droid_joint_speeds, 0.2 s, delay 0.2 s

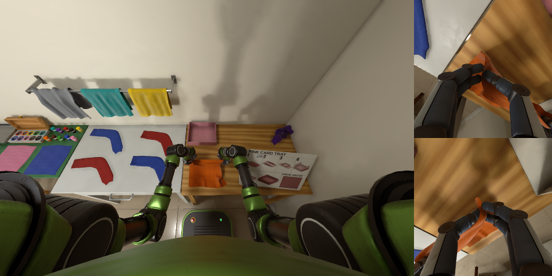R joints -9 -2 91 29 -60 131, 485 -112 121, -1 0 -100, -64 -76 1, 0, tips 0 -5 142, 12 7 144, -12 6 145. L joints -8 -2 90 32 -63 125, 486 114 123, 0 0 -100, 58 -81 0, 0, tips 0 9 143, 12 -7 144, -12 -8 145. Torso joints 807. Base. Head 0 57. Camera 103 0 1019, 54 0 -84, 0 -100 0

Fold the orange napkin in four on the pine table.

[0.02, 0.18, -0.33, 0.06, 0.11, -0.11, 1.00, 0.000, 0.000, 0.000, 0.000, 0.000, 0.000, 0.000, 0.000, 0.000, 0.02, 0.17, -0.31, 0.05, 0.11, -0.11, 1.00, 0.000, 0.000, 0.000, 0.000, 0.000, 0.000, 0.000, 0.000, 0.000, 0.000, 0.000, 0.000, 0.00, 0.00, 0.00]
